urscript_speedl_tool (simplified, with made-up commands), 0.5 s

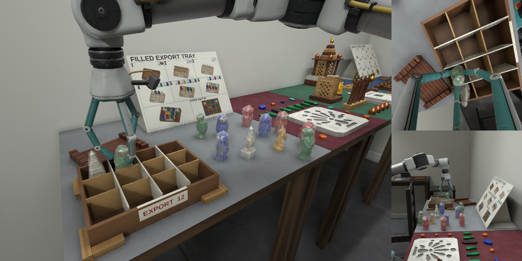R -173 246 410, -5 100 8, -33 6 -94, 38, tips 0 -23 199, 23 14 200, -22 13 200. Base. Camera 320, 0 41 91, 100 1 0

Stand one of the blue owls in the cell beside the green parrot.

speedl(in_tool([-0.003, -0.005, -0.054, 0.00, 0.00, 0.00]), a=5)
rq_move(181)
set_thumb([0.000, -0.015, 0.000])
set_index([0.008, 0.004, 0.000])
set_middle([-0.009, 0.004, 0.000])
set_base([0.000, 0.000, 0.000])
